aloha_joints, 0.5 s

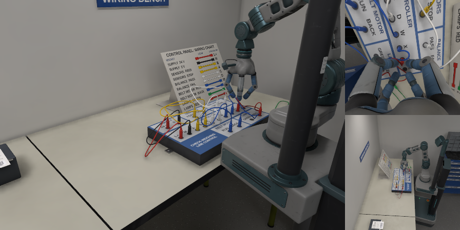R joints 79 -87 7 121 0 52 53, 402 -118 940, 0 0 -100, 71 -70 0, 32, tips 0 -26 159, 24 0 158, 0 25 158, -24 0 158. Torso joints 580. Base. Camera -371 663 1317, 79 -46 -41, -50 -86 0
[1.381, -1.524, 0.115, 2.113, -0.002, 0.915, 0.926, 0.20, 0.000, -0.026, 0.159, 0.024, 0.000, 0.158, 0.000, 0.025, 0.158, -0.024, 0.000, 0.158, 0.580, 0.000, 0.000, 0.000]

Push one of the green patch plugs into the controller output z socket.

[1.345, -1.486, -0.009, 2.008, -0.003, 1.147, 0.925, 0.18, 0.000, -0.024, 0.158, 0.024, 0.000, 0.158, 0.000, 0.024, 0.158, -0.024, 0.000, 0.158, 0.580, 0.000, 0.000, 0.000]
